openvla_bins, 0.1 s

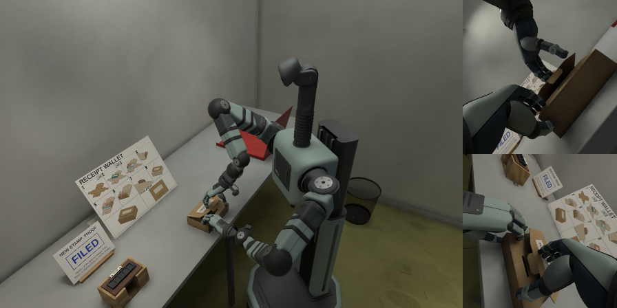R -67 228 1412, 8 83 55, -100 8 4, 70, tips 12 -3 105, 18 80 105, 3 81 105, -11 81 102. L -91 304 1374, -52 36 77, 57 82 0, 29, tips 13 -19 104, 18 -60 105, 3 -61 105, -10 -60 102. Base. Camera 1061, -3 -83 -56

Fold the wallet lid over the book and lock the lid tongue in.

128 129 128 128 128 128 220 128 128 128 128 128 128 128 128 128 128 128 128 128 128 128 128 128 128 87 128 128 128 128 128 128 128 128 128 128 128 128 128 128 128
